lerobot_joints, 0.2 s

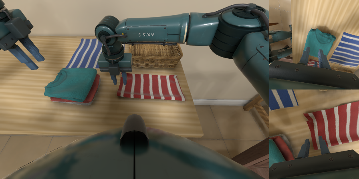R joints 93 1 -99 78 -86 85 -100, 449 59 42, 0 -6 -100, -6 -100 6, 30. L joints 97 67 -78 110 -75 101 -47, 402 293 182, -1 -14 -99, 100 -4 -1, 28. Torso joints 304. Base. Head 0 52. Camera 104 0 425, 62 0 -79, 0 -100 0
{"right_j1.pos": 92.6, "right_j2.pos": 0.7, "right_j3.pos": -99.0, "right_j4.pos": 77.7, "right_j5.pos": -86.2, "right_j6.pos": 85.1, "right_j7.pos": -99.9, "right_grip.pos": 27, "left_j1.pos": 96.9, "left_j2.pos": 67.5, "left_j3.pos": -77.9, "left_j4.pos": 110.3, "left_j5.pos": -74.6, "left_j6.pos": 101.3, "left_j7.pos": -46.5, "left_grip.pos": 25, "t1.pos": 304.3, "forward.pos": 0.0, "left.pos": 0.0, "turn_left.pos": 0.0, "pan.pos": -0.1, "tilt.pos": 51.9}

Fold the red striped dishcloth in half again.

{"right_j1.pos": 91.8, "right_j2.pos": 0.7, "right_j3.pos": -99.8, "right_j4.pos": 77.3, "right_j5.pos": -86.8, "right_j6.pos": 84.6, "right_j7.pos": -99.2, "right_grip.pos": 27, "left_j1.pos": 96.9, "left_j2.pos": 67.5, "left_j3.pos": -77.9, "left_j4.pos": 110.3, "left_j5.pos": -74.6, "left_j6.pos": 101.3, "left_j7.pos": -46.5, "left_grip.pos": 25, "t1.pos": 304.3, "forward.pos": 0.0, "left.pos": 0.2, "turn_left.pos": 0.0, "pan.pos": 0.0, "tilt.pos": 51.9}
